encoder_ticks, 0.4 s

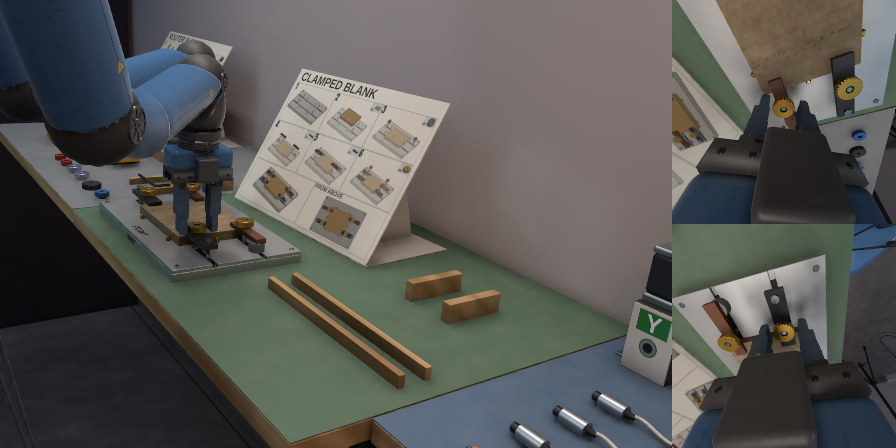R joints -46 23 75 0 -98 140, 423 146 62, 0 0 -100, -100 6 0, 39. L joints 19 16 86 0 -102 -140, 508 362 61, 0 0 -100, -86 51 0, 39. Torso joints 782. Base. Camera -15 -838 429, 55 77 -31, 83 -56 8
1520,2314,2897,2051,934,3639,39,2264,2228,3026,2050,890,459,39,782,0,0,2048

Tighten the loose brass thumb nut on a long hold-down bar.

1520,2318,2892,2051,933,3013,39,2264,2226,3029,2050,891,1085,39,782,0,0,2048
